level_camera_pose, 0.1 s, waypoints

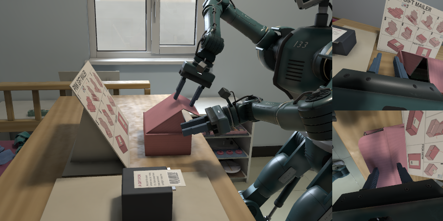R 67 296 1042, -42 91 -3, -91 -42 -8, 51. L 64 337 868, -95 30 -3, -5 -5 100, 34. Base. Camera 458, 1 31 95, 100 -2 0
R517574511458591497409458492051 L516584467405530497495495600034 B500500500

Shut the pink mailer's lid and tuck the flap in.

R517574510458591497410458492050 L506582465415553503497489599045 B501500500
